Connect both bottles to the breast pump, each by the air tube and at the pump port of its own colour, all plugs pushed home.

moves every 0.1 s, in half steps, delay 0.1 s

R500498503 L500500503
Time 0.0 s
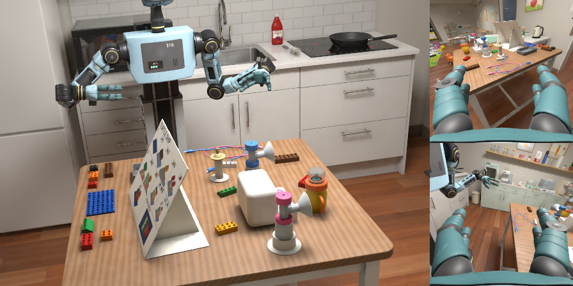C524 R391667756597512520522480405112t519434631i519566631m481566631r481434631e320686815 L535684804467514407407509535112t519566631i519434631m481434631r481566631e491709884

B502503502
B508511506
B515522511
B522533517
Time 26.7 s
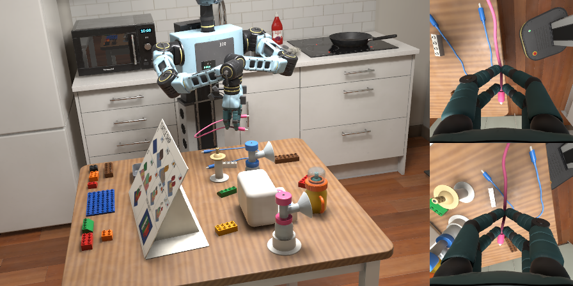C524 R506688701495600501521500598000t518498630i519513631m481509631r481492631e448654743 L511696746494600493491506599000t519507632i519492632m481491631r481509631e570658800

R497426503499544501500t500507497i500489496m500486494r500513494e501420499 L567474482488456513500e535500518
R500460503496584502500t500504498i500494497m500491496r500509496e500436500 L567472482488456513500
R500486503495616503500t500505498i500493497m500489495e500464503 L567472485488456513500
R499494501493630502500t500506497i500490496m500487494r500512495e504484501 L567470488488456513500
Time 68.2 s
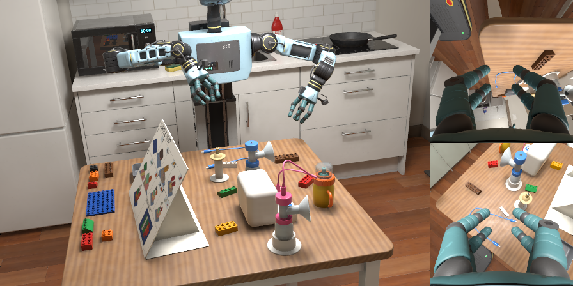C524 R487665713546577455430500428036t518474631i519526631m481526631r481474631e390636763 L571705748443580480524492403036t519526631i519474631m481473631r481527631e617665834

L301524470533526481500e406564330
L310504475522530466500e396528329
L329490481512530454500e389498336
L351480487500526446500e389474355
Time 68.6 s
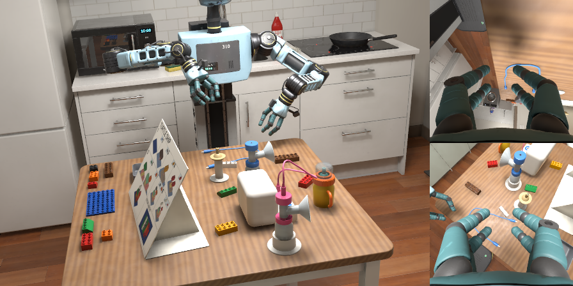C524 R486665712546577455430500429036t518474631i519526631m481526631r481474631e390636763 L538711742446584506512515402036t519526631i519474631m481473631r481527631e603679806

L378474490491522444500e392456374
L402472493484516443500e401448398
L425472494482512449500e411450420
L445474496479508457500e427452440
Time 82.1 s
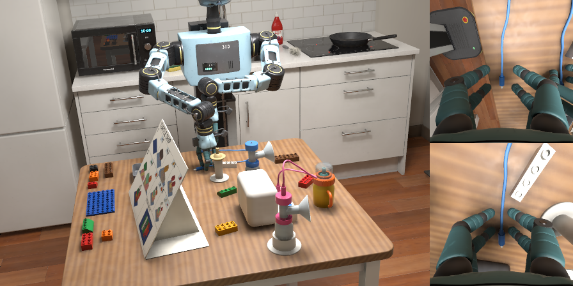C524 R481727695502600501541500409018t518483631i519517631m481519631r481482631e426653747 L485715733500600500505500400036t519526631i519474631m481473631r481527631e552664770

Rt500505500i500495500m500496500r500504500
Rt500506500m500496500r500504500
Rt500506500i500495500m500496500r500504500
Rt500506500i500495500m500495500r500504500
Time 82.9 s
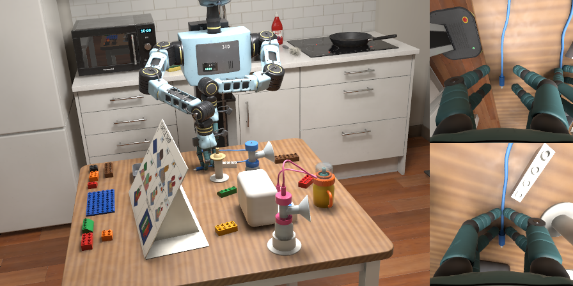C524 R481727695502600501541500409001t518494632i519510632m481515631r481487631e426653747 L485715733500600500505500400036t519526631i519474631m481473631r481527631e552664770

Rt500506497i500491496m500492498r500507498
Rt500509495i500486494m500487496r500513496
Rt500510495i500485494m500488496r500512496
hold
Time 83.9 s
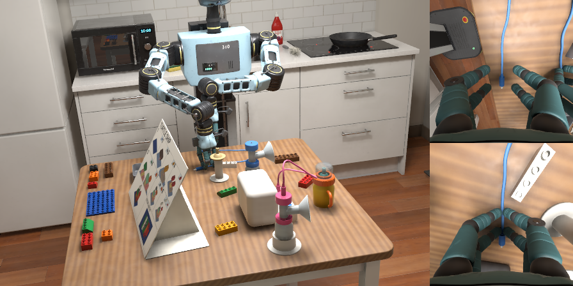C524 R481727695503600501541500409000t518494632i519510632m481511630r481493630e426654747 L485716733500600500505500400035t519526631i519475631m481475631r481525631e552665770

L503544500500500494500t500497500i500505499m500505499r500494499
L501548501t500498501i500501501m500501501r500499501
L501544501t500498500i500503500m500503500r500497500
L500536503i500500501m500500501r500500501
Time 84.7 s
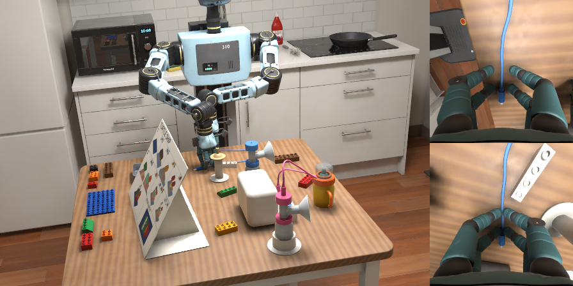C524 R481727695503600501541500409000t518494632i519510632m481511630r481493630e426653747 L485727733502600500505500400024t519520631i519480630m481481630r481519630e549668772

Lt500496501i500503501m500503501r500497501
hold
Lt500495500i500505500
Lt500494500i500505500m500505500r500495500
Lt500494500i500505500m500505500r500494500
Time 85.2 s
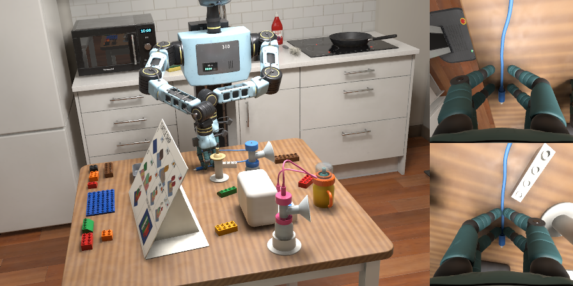C524 R481727695503600501541500409000t518494632i519510632m481511630r481493630e426654747 L485727733502600500505500400018t519517631i519482631m481481631r481518631e550668772

Lt500495500i500505500m500505500
Lt500494500i500505500m500505500r500495500
Lt500494500i500505500m500505500r500494500
Lt500494500i500505500m500505500r500494500
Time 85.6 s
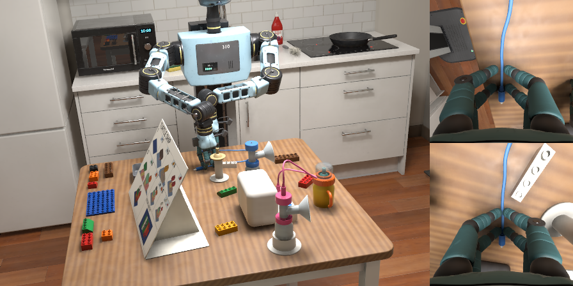C524 R481727695503600501541500409000t518494632i519510632m481511630r481493630e426654747 L485727733502600500505500400006t519510631i519488631m481484631r481514631e550668772

Lt500494500i500505500m500501500r500494500
Lt500493500i500506500m500499500r500494500
Lt500495499i500507499r500494500
Lt500497499i500503499r500494500
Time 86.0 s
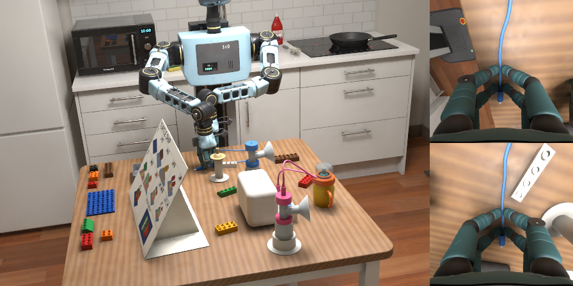C524 R481727695503600501541500409000t518494632i519510632m481511630r481493630e426654747 L485726732502600499505499400001t519506633i519489633m481486631r481508632e549668772

Lt500498498i500503498r500494500
R500504500 Lt500492497i500508497m500505499r500496498
Lt500489495i500514494m500510496r500492495
Lt500487495i500517493m500514495r500489494
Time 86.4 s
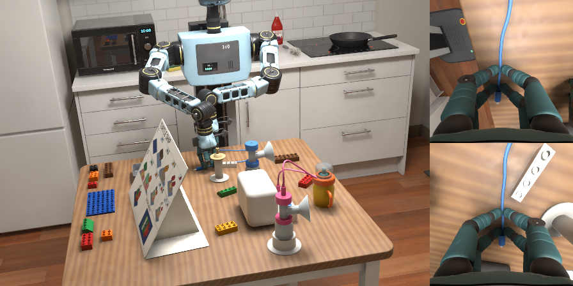C524 R481727695503600501541500409000t518494632i519510632m481511630r481493630e426654747 L485726732502600499505499400001t519506633i519489632m481485632r481505632e549668772

Lt500487494
Lr500489494
hold
hold
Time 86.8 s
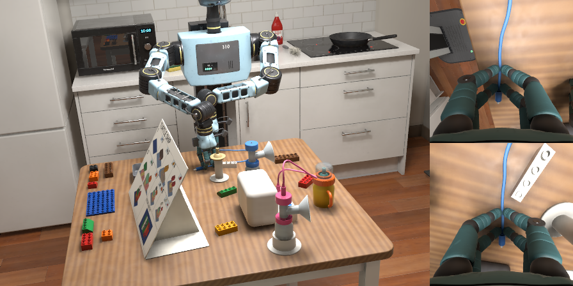C524 R481727695503600502541500409000t518494632i519510632m481511630r481493630e426654747 L485726732503600499505499400000t519506633i519489632m481487631r481505631e549668772

Rt500514493i500481491m500487494r500512494 L502498504t500484492i500522489m500517492r500484491
Ri500480490m500486493r500513493 L502484504t500483492i500523489m500518492r500483491
Rt500515493 L501456501
Rm500486493 L503424500t500485493i500521491m500515494r500485492
L503398500t500489495i500515494m500510496r500490495
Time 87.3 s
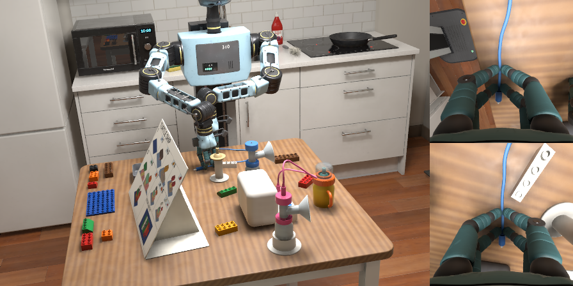C524 R481727695503600502541500409000t518494632i519510632m481510630r481493630e426654747 L485724733503600500505500400000t519506633i519489632m481487631r481505631e550667771

L506386500501504501500m500509497r500491496
R499494501 L514398494500512503500t500488495i500516493m500511496r500489495
R499482501 L522420487497522506500t500487494i500518492m500513495r500487494
R501452501 L533446481496530510500t500485493i500520491m500515494r500485493
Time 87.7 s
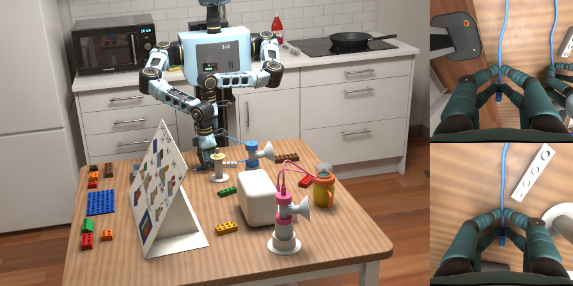C524 R481727695503600502541500409000t518494632i519510632m481510630r481493630e426654747 L486707732502600500503499400000t519506633i519489633m481487631r481505631e551660769

R502420504t500511495i500485493m500491496r500508496 L541462478494538513500t500487494i500518492m500513495r500487494
R502394504497502500500t500508496i500489495m500495498r500504498e490450496 L547472478491542513500t500490495i500514494m500508497r500492496
R502382504497504500500t500509496i500488495m500494498r500505498 L550476475489544512500t500489495i500515494m500509496r500491495e557500508
R501390501496512496500t500510495i500486494m500492497r500507497 L550476475488544511500i500514495m500508497r500492496
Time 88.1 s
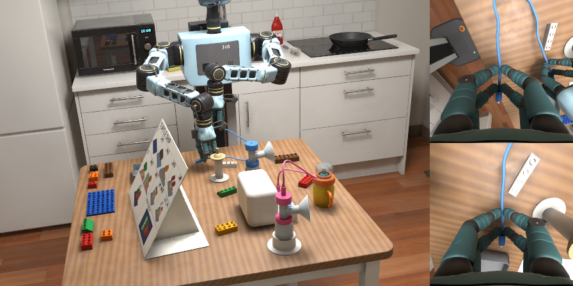C524 R481716695503600501541500409000t518494632i519510632m481510630r481492630e424649746 L491699728495600497483496402000t519506633i519489633m481487631r481505631e559657769

R506408500493522493500t500511495i500484493m500490496r500509496 L551476476488544511500i500516494m500510496r500490495
R507428498490530491500t500512494i500483492m500489495r500511495 L551474479485544508500t500487494i500517492m500512495r500488494
R507444498487536488500t500511495i500484493m500491496r500509496 L551472479482544508500t500488495i500515493m500510496r500490495
R508452500485540487500t500508496i500489495m500495498r500504498e474478509 L553472480481544507500t500490495i500514494m500508497r500491496
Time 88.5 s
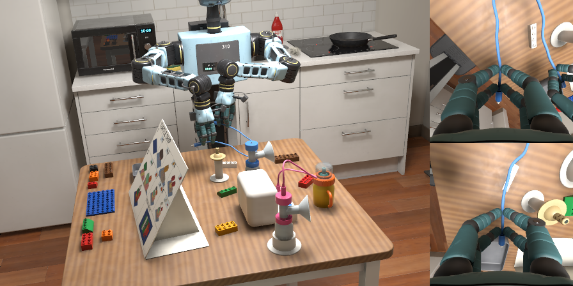C524 R482700694506600496531495405000t518494632i519510632m481510630r481492630e420642747 L499695724487599492459487410000t519506633i519489633m481487631r481505631e569657770

R509454502485542484500 L554470481481544507500t500489495m500509497
R509454502486542482500 L554470484480542504500t500490495m500508497
R509454505488540481500 L556470486479542503500t500489495i500516493m500510496r500490495
R509452508489540479500i500489496 L555468487476542500500t500490495i500514494m500508497r500491496
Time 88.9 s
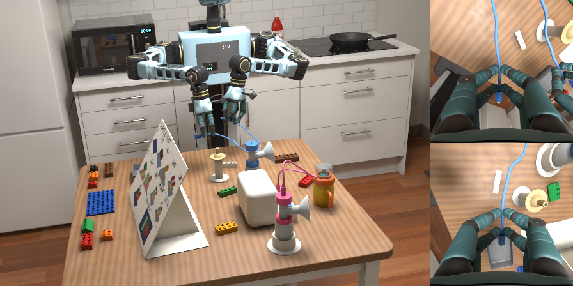C524 R483692694512598486507485401000t518494632i519510632m481510630r481492630e415638748 L508690720480597485438476425000t519506633i519489633m481487631r481505631e578656774

R510452509489540477500 L555466487475542501500t500489495i500515494m500509497
R511452512490540475500 L555466490474542499500
R509452514491538474500 L555466493474540496500
R509450516491538474500 L555466496473540494500t500490495i500514494m500508497
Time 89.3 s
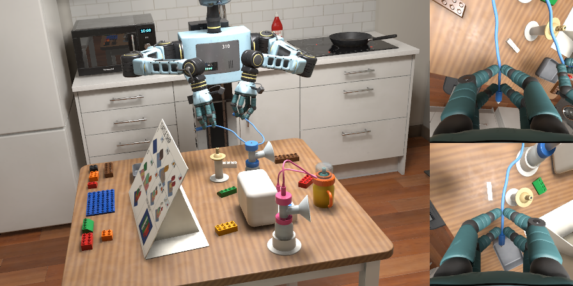C524 R485684695520595476481479404000t518494632i519510632m481510630r481492630e410637751 L517685718475594477422466446000t519506633i519489633m481487631r481505631e587655778

R511448518493536472500 L554466497471538493500
R511448521494536471500e473488516 L552466499473538492500
R511448523495536469500e471488517 L552464501471538490500
R510448528498536466500 L552464501471538487500t500488495i500515494m500510496r500490495
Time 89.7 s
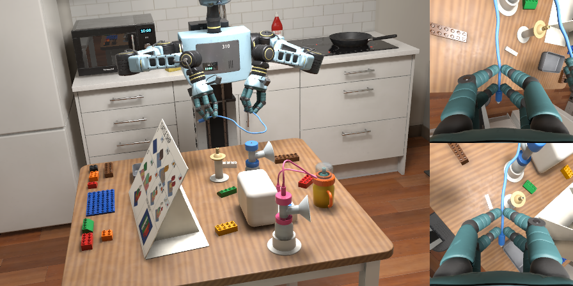C524 R487675697529590466458480412000t518494632i519510632m481510630r481492630e405635753 L526679716473591468412463471000t519506633i519489633m481487631r481505631e595653783

R509448529499536465500 L551464503471538487500t500490496i500514495m500508497r500491496
R509448532499532465500 L550464504471536485500t500489495i500515494m500509496
R509452532500530467500 L550466507472534483500
R507460528501524472500 L547466510471534482500
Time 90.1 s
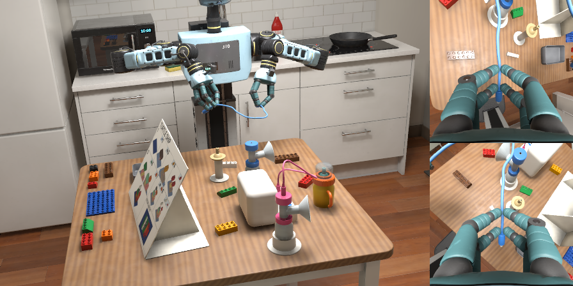C524 R489667701538583458437490423000t518494632i519510632m481510630r481492630e399634756 L535673716471587459406467497000t519506633i519489633m481487631r481505631e602652790

R505472521500518479500 L547466510472534480500
R504482514 L546466512472534480500
R502492507 L543466512473532479500t500490495i500514494m500508497
L542466513472532477500t500489495m500509497
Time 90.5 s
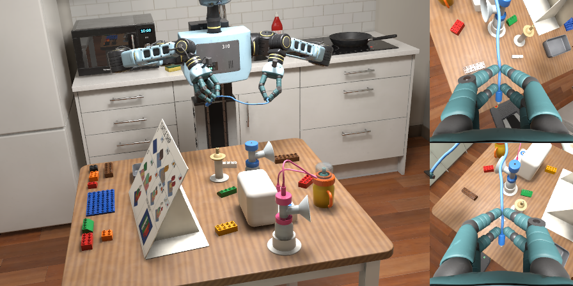C524 R490661705544577454428499431000t518494632i519510632m481510630r481492630e396634758 L543668718471582451404479521000t519506633i519489633m481487631r481505631e608650796

L538468515475528477500t500490495m500508497
L531474514479524481500
L522482512485516487500
L513490506491510492500
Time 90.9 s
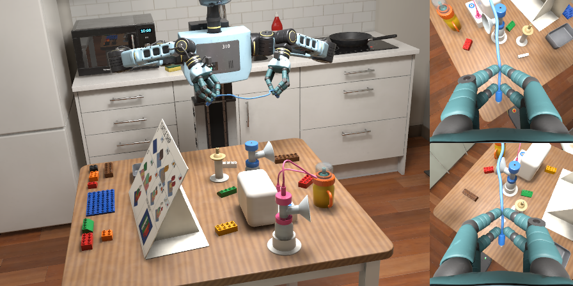C524 R490661705544577454428500431000t518494632i519510632m481510630r481492630e396634758 L550662719473578444408496539000t519506633i519489633m481487631r481505631e612649803

hold
hold
hold
hold
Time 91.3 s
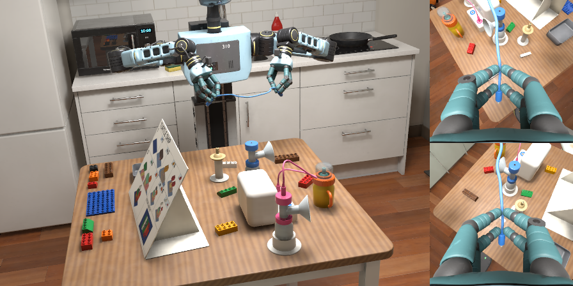C524 R490661705544577454428499431000t518494632i519510632m481510630r481492630e396634758 L551661720473577442410501543000t519506633i519490633m481487631r481505631e613648805

hold
L497498503
L496498502
hold
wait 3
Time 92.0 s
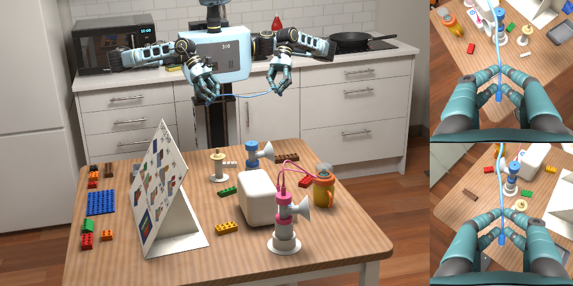C524 R490661705544577454428499431000t518494632i519510632m481510630r481492630e396634758 L551661720473577442410501543000t519506633i519490633m481487631r481505631e613648805

B499502498
B497509493
B493519487
R506498505500500500500 B490530480
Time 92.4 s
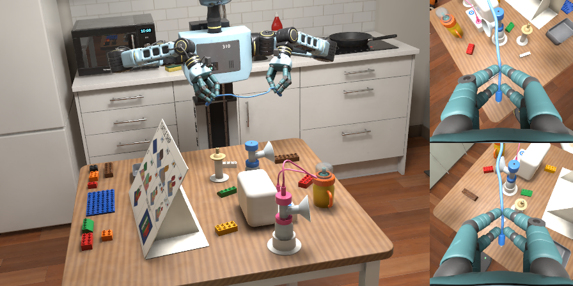C524 R489661706543577453427500432000t518494632i519510632m481510630r481492630e397634760 L550661720472577443410501544000t519506633i519490633m481487631r481505631e614648804

B487539473
B485547467
R503498503 B483553463
B482558460
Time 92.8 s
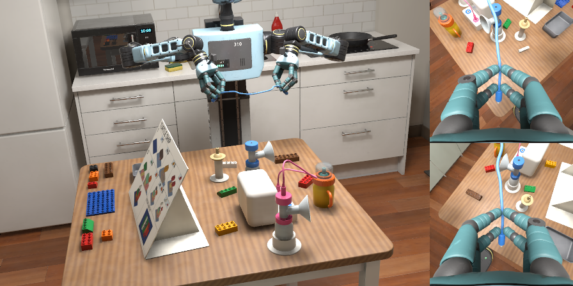C524 R495661716539577450421500438000t518494632i519510632m481510630r481492630e406634776 L557661725467577445414501552000t519506633i519490633m481487631r481505631e626648803

B481561457
B480563455
B480563456
B481562457
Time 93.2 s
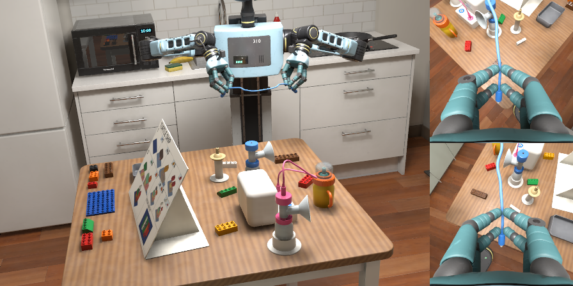C524 R504661729532577445414500450000t518494632i519510632m481510630r481492630e423634800 L567661729460577450422501563000t519506633i519490633m481487631r481505631e644648798

B482558459
B483553463
B485546468
B487539473
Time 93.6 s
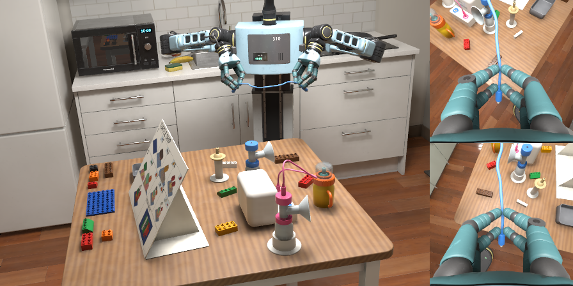C524 R514661740525577442408500460000t518494632i519510632m481510630r481492630e442634821 L577661733454577455430500572000t519506633i519490633m481487631r481505631e662648791

B490530478
B493520485
B497510493
B499506496
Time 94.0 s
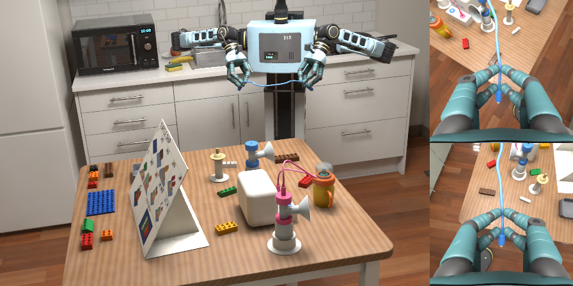C524 R519661745521577440406500466000t518494632i519510632m481510630r481492630e454634831 L581661734452577458435500576000t519506633i519490633m481487631r481505631e670648786

B499511493
B498521485
B497533478
B496543472
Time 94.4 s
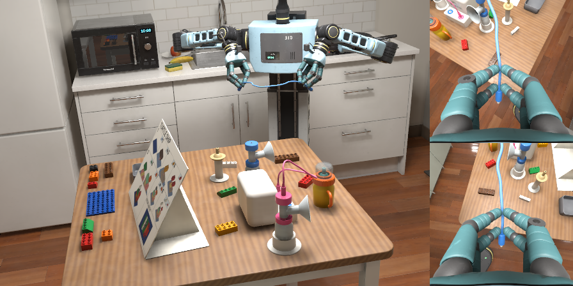C524 R519661746520577439405500469000t518494632i519510632m481510630r481492630e458634833 L581661733451577459437501578000t519506633i519490633m481487631r481505631e674648783

B496551467
B496556463
B495559461
B495560460
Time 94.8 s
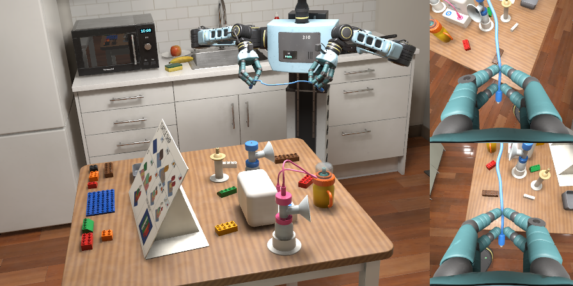C524 R531661748513577438402500479000t518494632i519510632m481510630r481492630e476634841 L591661729447577465445501584000t519506633i519490633m481487631r481505631e686648770

B496560460
B496557462
B496551466
B497544471
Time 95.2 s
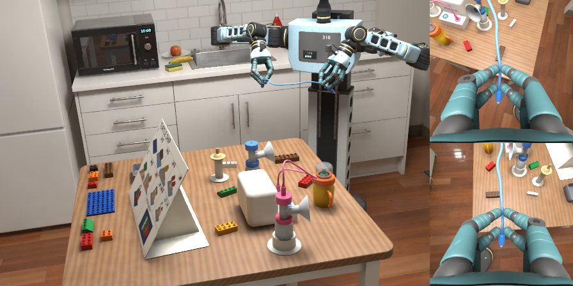C524 R543661749506577437400500491000t518494632i519510632m481510630r481492630e499634849 L600661723443577471456500590000t519506633i519490633m481487631r481505631e699648753

B497535476
B498525483
B498515490
B500507496
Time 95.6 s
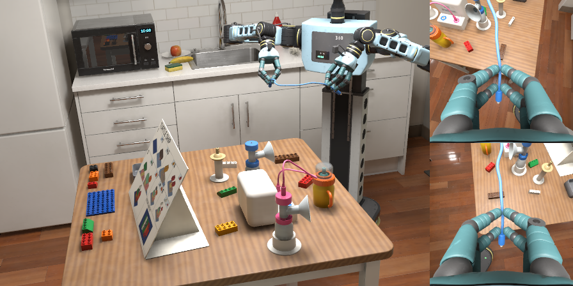C524 R549661749501577436400500497000t518494632i519510632m481510630r481492630e514634852 L604661719441577475462500592000t519506633i519490633m481487631r481505631e705648741

B502508494
B505518488
B507531479
B509541473
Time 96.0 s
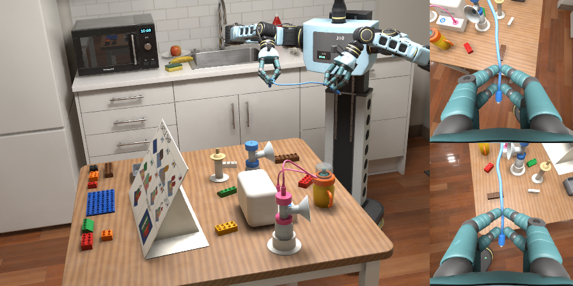C524 R548661749500577436400500500000t518494632i519510632m481510630r481492630e518634852 L603661718441577477464501593000t519506633i519490633m481487631r481505631e707648736

B512549468
B514555464
B515558460
B515559459
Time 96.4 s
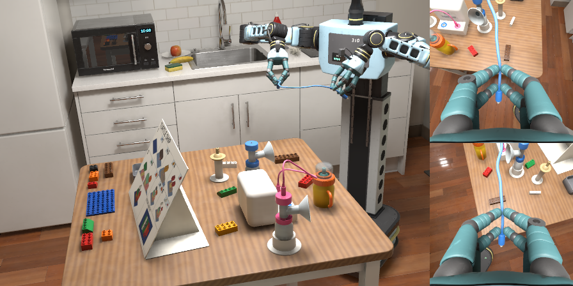C524 R556661741493577437401500510000t518494632i519510632m481510630r481492630e533634848 L607661704438577483474500597000t519506633i519490633m481487631r481505631e711648715

B515559460
B515557462
B513552465
B511544470
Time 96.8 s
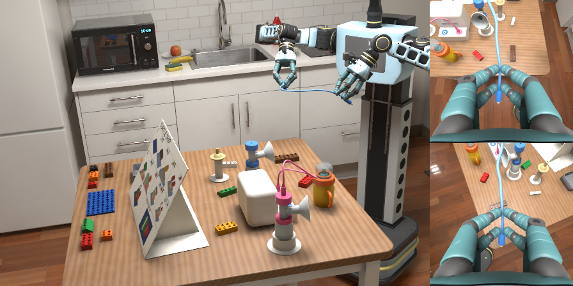C524 R561661733486577438403500522000t518494632i519510632m481510630r481492630e552634841 L607661690437577491486500599000t519506633i519490633m481487631r481505631e711648688

B509536476
B506526482
B503515490
B502506496
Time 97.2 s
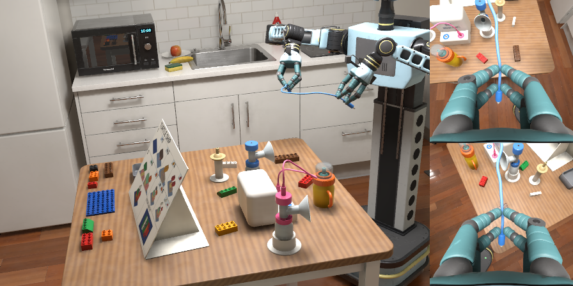C524 R563661727481577439404500529000t518494632i519510632m481510630r481492630e563634837 L606661682436577495493500600000t519506633i519490633m481487631r481505631e710648671

B503505496
B505512491
B508522485
B511530479
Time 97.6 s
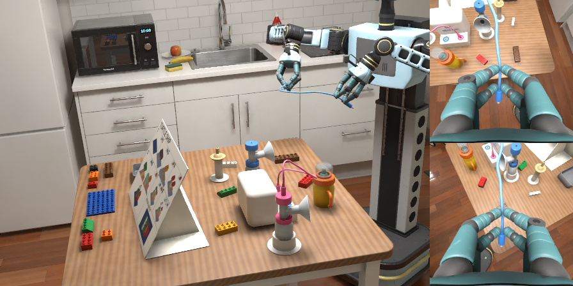C524 R562661728480577439405500531000t518494632i519510632m481510630r481492630e565634835 L604661681436577496495501600000t519506633i519490633m481487631r481505631e709648666

B515537475
B518543470
B520549466
B522553463
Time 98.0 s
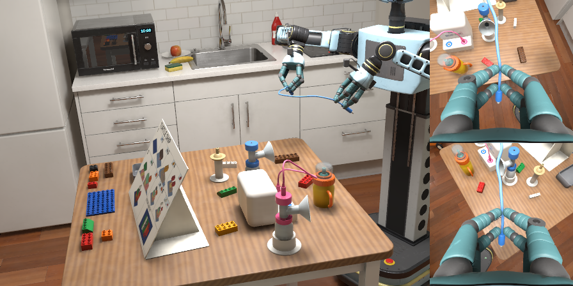C524 R563661719475577441408500539000t518494632i519510632m481510630r481492630e574634827 L601661669436577502503501600000t519506633i519490633m481487631r481505631e705648649

B524557460
B525560457
B526562456
B527563456
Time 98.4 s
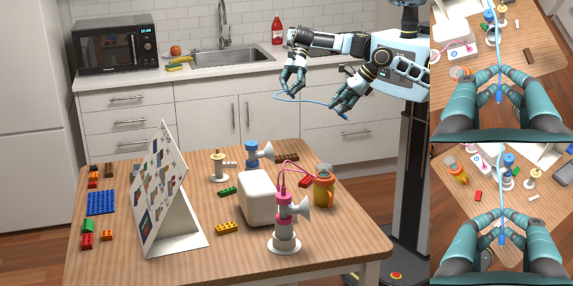C524 R562661708468577445413500550000t518494632i519510632m481510630r481492630e586634815 L594661654437577510516501599000t519506633i519490633m481487631r481505631e694648621

B527564455
B526563455
B525561457
B525558459
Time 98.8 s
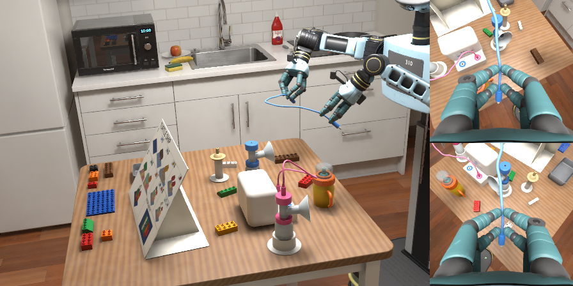C524 R560661696461577450421500561000t518494632i519510632m481510630r481492630e598634798 L583661637439577518529500596000t519506633i519490633m481487631r481505631e678648592

B523555462
B521550465
B518544469
B515538473
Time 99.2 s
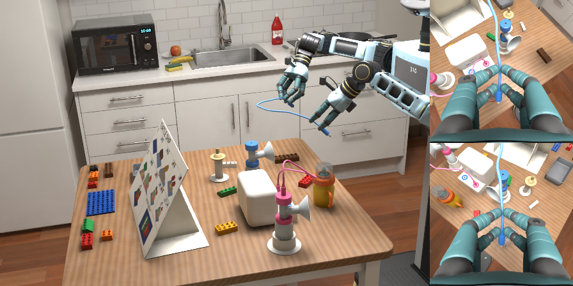C524 R556661686455577455429500570000t518494632i519510632m481510630r481492630e606634783 L573661625441577525540500592000t519506633i519490633m481487631r481505631e661648569

B512532478
B510525483
B507517488
B503509494
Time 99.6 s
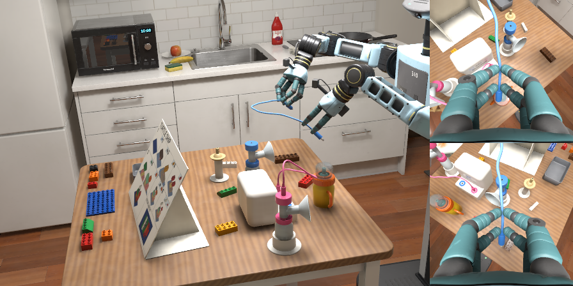C524 R554661681453577458433500574000t518494632i519510632m481510630r481492630e610634774 L567661619443577529546500589000t519506633i519490633m481487631r481505631e650648556

hold
hold
hold
hold
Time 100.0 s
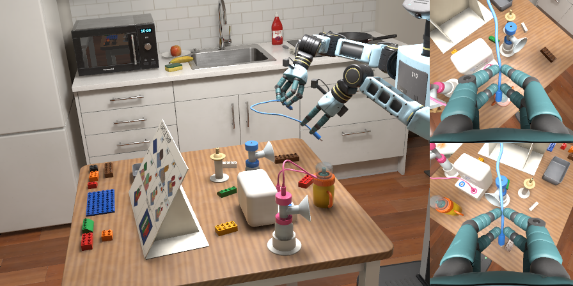C524 R554661681452577458434500575000t518494632i519510632m481510630r481492630e611634772 L567661619443577529546501589000t519506633i519490633m481487631r481505631e649648554

hold
hold
hold
hold
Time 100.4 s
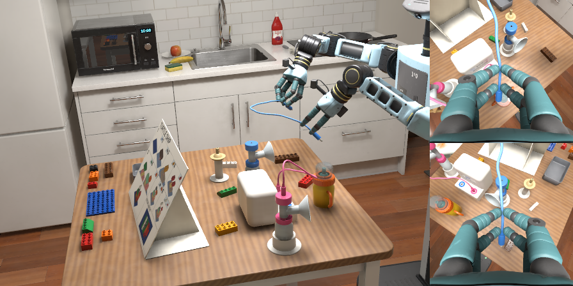C524 R553661680452577458434500575000t518494632i519510632m481510630r481492630e611634772 L566661619443577529546500589000t519506633i519490633m481487631r481505631e649648554

hold
hold
Re498506496 Le495506503
R503498500 L503498500
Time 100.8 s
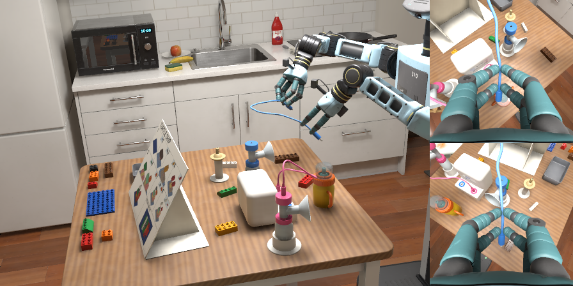C524 R554661681452577458434500575000t518494632i519510632m481510630r481492630e611634772 L566661619443577529546501589000t519506633i519490633m481487631r481505631e649648554

Re497518495 Le489520506
R501496501e497522492 L501496501e486524506
Re495530490 L501496501e484530509
Re495530490 Le484530509
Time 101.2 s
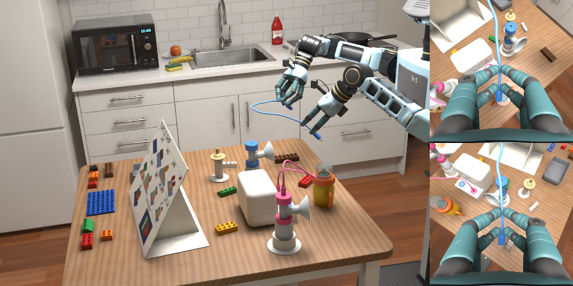C524 R554661681452577458434500575000t518494632i519510632m481510630r481492630e610636772 L566661619443577529546501589000t519506633i519490633m481487631r481505631e648651554

Re495528490 Le484528509
Re497526489 Le486526509
Re497530489 Le485530511
Re496532486 Le484530512
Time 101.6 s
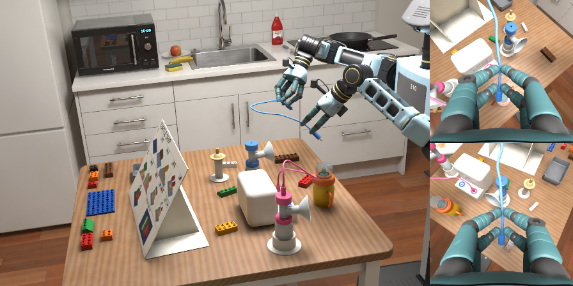C524 R554661681452577458434500575000t518494632i519510632m481510630r481492630e610641770 L566661619443577529546501589000t519506633i519490633m481487631r481505631e645655556

Re496534486 Le482532514
Re495534485 L501500501e482534514
Re496530486 Le484530512
Re497524489 L503500500e488524511
